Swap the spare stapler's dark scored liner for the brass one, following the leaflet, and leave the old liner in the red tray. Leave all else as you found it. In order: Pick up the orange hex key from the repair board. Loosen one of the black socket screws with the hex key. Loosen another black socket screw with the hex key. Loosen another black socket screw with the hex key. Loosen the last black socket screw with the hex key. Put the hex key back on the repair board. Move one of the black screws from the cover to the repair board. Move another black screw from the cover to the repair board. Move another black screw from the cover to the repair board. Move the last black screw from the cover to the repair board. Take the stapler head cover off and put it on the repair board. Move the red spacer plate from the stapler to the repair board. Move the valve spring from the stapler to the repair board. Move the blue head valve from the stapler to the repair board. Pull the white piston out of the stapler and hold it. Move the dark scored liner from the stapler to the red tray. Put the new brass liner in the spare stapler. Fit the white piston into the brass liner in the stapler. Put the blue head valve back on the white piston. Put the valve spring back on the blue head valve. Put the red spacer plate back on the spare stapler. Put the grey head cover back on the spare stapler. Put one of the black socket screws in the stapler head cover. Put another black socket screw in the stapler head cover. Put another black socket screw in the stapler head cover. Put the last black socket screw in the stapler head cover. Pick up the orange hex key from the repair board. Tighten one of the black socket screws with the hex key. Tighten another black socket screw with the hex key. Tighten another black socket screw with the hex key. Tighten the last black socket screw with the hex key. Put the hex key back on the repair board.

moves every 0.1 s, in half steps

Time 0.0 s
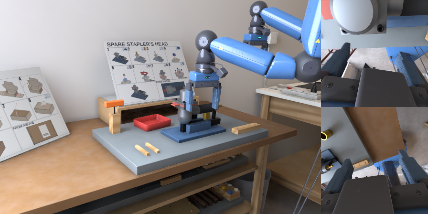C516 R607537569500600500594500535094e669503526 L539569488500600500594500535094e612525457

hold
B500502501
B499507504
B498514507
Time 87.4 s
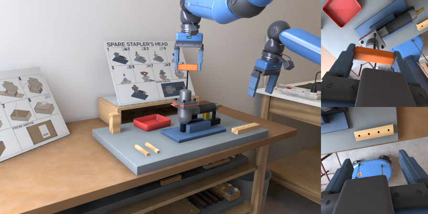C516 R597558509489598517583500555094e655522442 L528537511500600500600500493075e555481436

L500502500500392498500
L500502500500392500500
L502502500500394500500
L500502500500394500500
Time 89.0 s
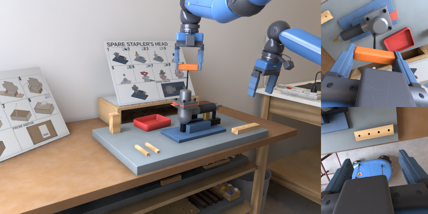C516 R597558509489598517583500555094e655522442 L528537511500600500400500493075e555480436

L500488498500486500500
L500488500500542500500
L502490500500586500500
L502496498500602500500
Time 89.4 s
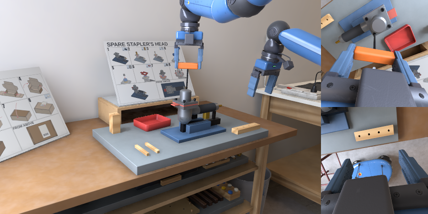C516 R597558509489598517583500555094e655522442 L528535511500600500402500519075e555480436

L502498498500604500500
L500500498500604500500
L500500500500604500500
L500500500500604500500
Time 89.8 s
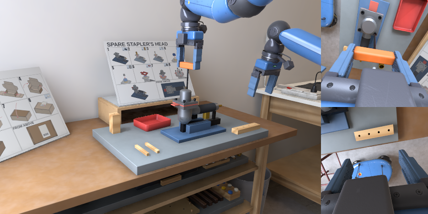C516 R597558509489598517583500555094e655522442 L528535511500600500446500584075e555481436

L500498500500606500500
L500498498500604500500
L500498498500604502500
L500500498500606502500
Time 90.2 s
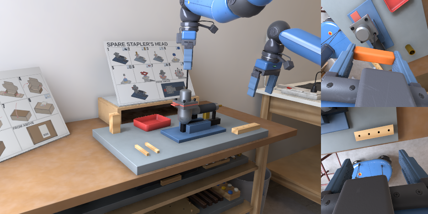C516 R597558509489598517583500555094e655522442 L528535511500600500524500597075e555481436

L500500500500606500500
L500500500498604500500
L500498500500604500500
L500498500500604500500
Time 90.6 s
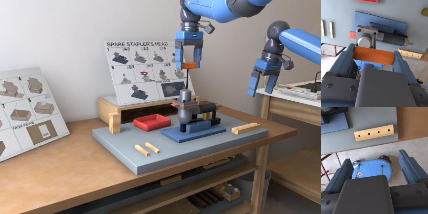C516 R597558509489598517583500555094e655522442 L528535511500600500587500549075e555480436

L500498498500604500500
L500498500500606500500
L500500500500606500500
L500500500500604502500
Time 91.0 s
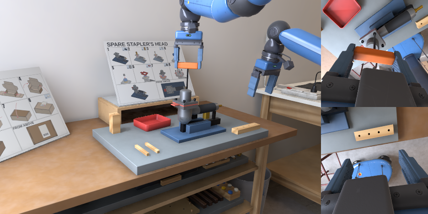C516 R597558509489598517583500555094e655522442 L528535511500600500595500470075e555480436

L500500500500604502500
L500498500500606500500
L500498500500604500500
L500498500500604500500
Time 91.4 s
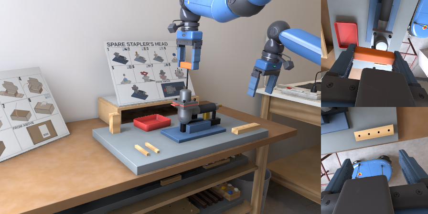C516 R597558509489598517583500555094e655522442 L528535511500600500544500410075e555480436

L500500500500604500500
L500498500500606500500
L502500500500598500500
L502504500500560500500
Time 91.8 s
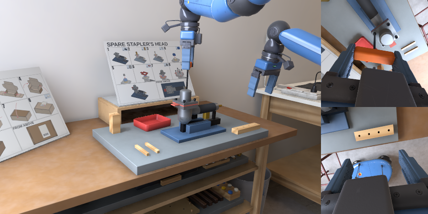C516 R597558509489598517583500555094e655522442 L528535511500600500467500406075e555480436

L502508498
L500508498500502500500
L500506498
L500504500
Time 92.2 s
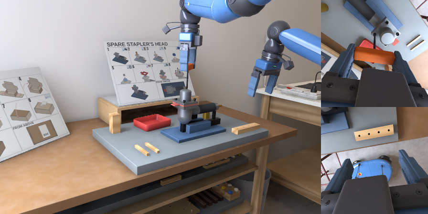C516 R597558509489598517583500555094e655522442 L528537511500600500459500409075e555480436

L500502500500500500500
hold
hold
L500502500500454500500
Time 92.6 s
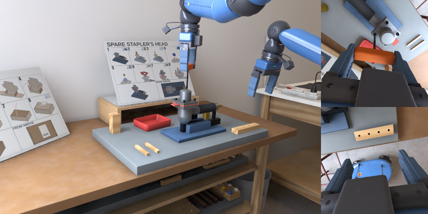C516 R597558509489598517583500555094e655522442 L528537511500600500459500409075e555480436

L500502498500410500500
L500502498500396500500
L500502498500394500500
L500502498500394500500
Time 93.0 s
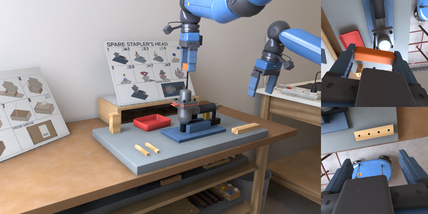C516 R597558509489598517583500555094e655522442 L528537511500600500531500405075e555480436

L500502500500394500500
L500502500500392498500
L500502500500392498500
L500502498500394500500
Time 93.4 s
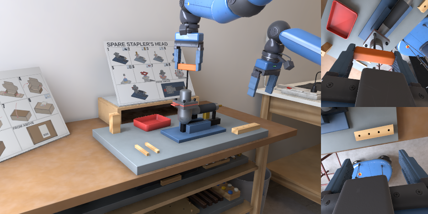C516 R597558509489598517583500555094e655522442 L528537511500600500591500458075e555480436

L500502498500394500500
L500502498500394500500
L500502500500394500500
L500502500500394500500
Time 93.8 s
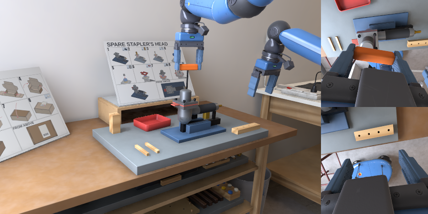C516 R597558509489598517583500555094e655522442 L528537511500600500593500537075e555481436

L500502500500394498500
L500502500500394498500
L502502500500394500500
L502502500500396500500
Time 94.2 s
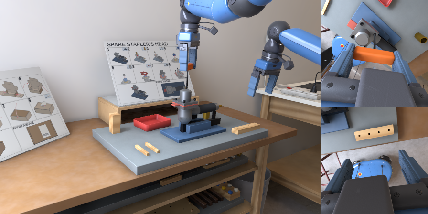C516 R597558509489598517583500555094e655522442 L528537511500600500536500593075e555481436

L500502500500394500500
L500502500500394498500
L500502500500394500500
L500502500500394500500
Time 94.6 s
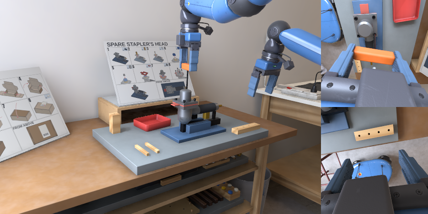C516 R597558509489598517583500555094e655522442 L528536511500600500457500590075e555480436

L500502498500394500500
L500502500500396500500
L500502500500394500500
L500502500500394500500
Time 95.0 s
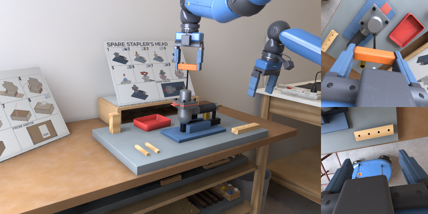C516 R597558509489598517583500555094e655522442 L528536511500600500405500531075e555480436

L500502500500402500500
L500494498500440500500
L500488498500488500500
L500488500500544500500
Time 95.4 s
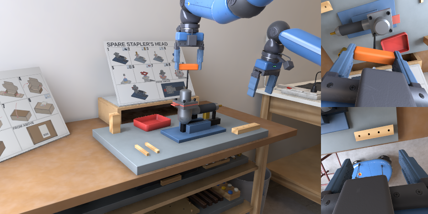C516 R596558509489598516583500555094e655522442 L528536511500600500401500486075e555481436

L502490500500586500500
L502496498500602500500
L502498498500604500500
L500500498500604500500
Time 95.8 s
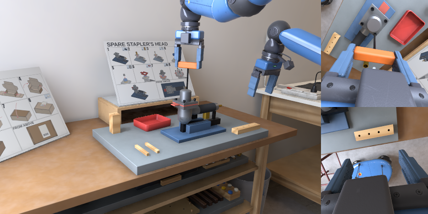C516 R597558509489598517583500555094e655522442 L528535511500600500417500556075e555480436

L500500500500606500500
L500500500500606500500
L500500500500604500500
L500498498500604500500
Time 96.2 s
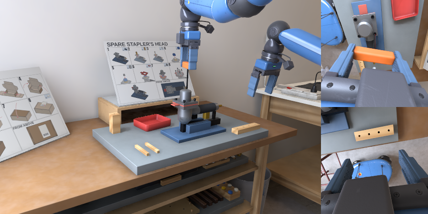C516 R597558509489598517583500555094e655522442 L528535511500600500484500599075e555480436

L500498498500604500500
L500500498500604500500
L500498500500606502500
L500498500500606502500
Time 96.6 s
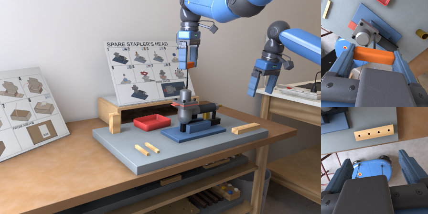C516 R597558509489598517583500555094e655522442 L528535511500600500560500580075e555481436

L500500500500606500500
L500500498500604500500
L500498498500604500500
L500498500500604500500
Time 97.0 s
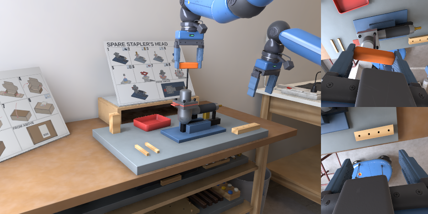C516 R597558509489598517583500555094e655522442 L528535511500600500599500511075e555481436

L500498500500604500500
L500500500500606502500
L500500500500606502500
L500498500500604500500
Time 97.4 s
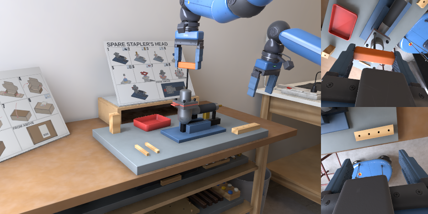C516 R597558509489598517583500555094e655522442 L528535511500600500576500435075e555481436

L500498500500604500500
L500498500500604500500
L500500500500604500500
L500498500500606500500
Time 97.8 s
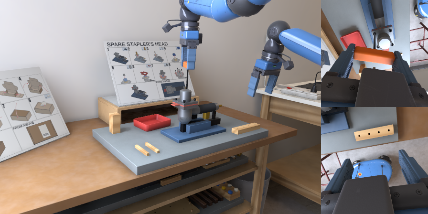C516 R597558509489598517583500555094e655522442 L527535511500600500505500400075e555480436

L502500500500598502500
L502504500500560502500
L502508500500520500500
L500506500
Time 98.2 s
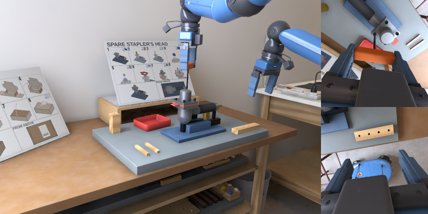C516 R597558509489598517583500555094e655522442 L528536511500600500459500409075e555480436

L500506498
hold
hold
L500502500500454500500
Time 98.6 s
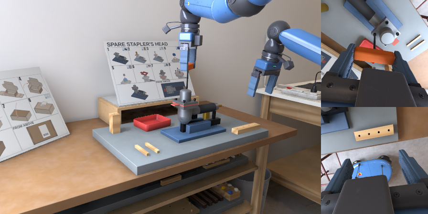C516 R597558509489598517583500555094e655522442 L528536511500600500459500409075e555480436

L500502500500410500500
L500502498500396500500
L500502498500394498500
L500502500500394498500
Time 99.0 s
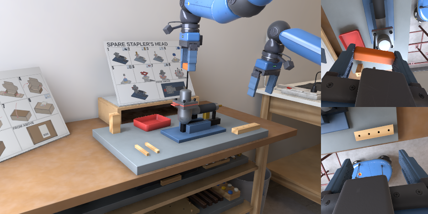C516 R597558509489598517583500555094e655522442 L528536511500600500532500405075e555480436

L500502500500396500500
L500502498500394500500
L500502498500394500500
L500502500500394500500
